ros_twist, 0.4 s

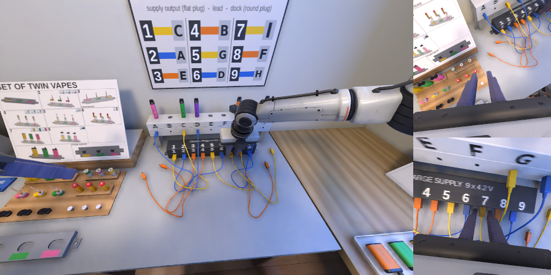R 545 -139 39, 27 0 -96, 1 -100 0, 26. L 362 328 215, 44 -17 -88, -35 -94 1, 26. Base. Head -4 42. Camera 153 -5 498, 74 -5 -67, -6 -100 0

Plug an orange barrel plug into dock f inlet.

right_twist: {linear: {x: -0.010, y: 0.000, z: 0.023}, angular: {x: 0.00, y: 0.00, z: 0.00}}
right_gripper: {position: 0.026}
left_twist: {linear: {x: 0.000, y: 0.000, z: 0.000}, angular: {x: 0.00, y: 0.00, z: 0.00}}
left_gripper: {position: 0.026}
cmd_vel: {linear: {x: 0.000, y: 0.000}, angular: {z: 0.000}}
head: {pan: 0.00, tilt: 0.00}
